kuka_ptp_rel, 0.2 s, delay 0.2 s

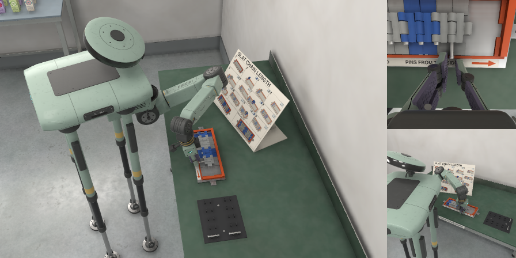R joints 8 110 68 133 72 100 52, 328 -325 910, 22 -6 -97, -29 -96 -1, 14. Torso joints 572. Base. Camera -173 -1364 2349, 29 62 -73, 90 -43 -1

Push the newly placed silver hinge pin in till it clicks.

PTP_REL {A1 -0.35, A2 -1.88, A3 0.00, A4 -2.76, A5 -1.29, A6 -0.13, A7 2.98}
